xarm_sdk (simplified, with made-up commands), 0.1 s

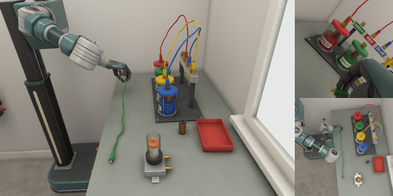R 412 -36 895, 28 -4 -96, 95 18 27, 10, tips 16 33 124, 24 58 125, 7 59 125, -10 42 56, -22 40 51. Base. Camera 539 -1080 1356, 0 87 -49, 100 -2 -5
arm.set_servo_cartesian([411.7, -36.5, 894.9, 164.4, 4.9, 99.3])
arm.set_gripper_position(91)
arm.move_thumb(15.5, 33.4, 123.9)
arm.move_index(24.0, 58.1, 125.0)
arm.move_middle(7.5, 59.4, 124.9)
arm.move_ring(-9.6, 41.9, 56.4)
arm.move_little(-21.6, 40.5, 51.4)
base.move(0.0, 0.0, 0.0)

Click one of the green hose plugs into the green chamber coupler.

arm.set_servo_cartesian([424.6, -36.6, 938.1, 160.9, 16.5, 104.1])
arm.set_gripper_position(0)
arm.move_thumb(17.6, 57.5, 114.1)
arm.move_index(21.5, 46.2, 120.2)
arm.move_middle(5.9, 46.8, 119.0)
arm.move_ring(-10.2, 42.4, 55.8)
arm.move_little(-21.4, 41.0, 50.8)
base.move(-0.1, 0.0, 0.0)
